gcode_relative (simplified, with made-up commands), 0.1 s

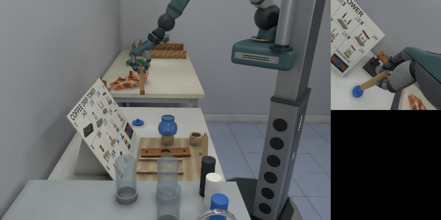R 478 378 280, -1 0 -100, 76 65 -1, 14, tips 15 31 124, 24 60 126, 7 62 125. Base. Camera -342 1360 600, 53 -76 -37, -82 -58 2

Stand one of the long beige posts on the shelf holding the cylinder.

G91 G1 X23.8 Y0.5 Z3.5 A-0.1 B0.1 C-1.1 S0.5
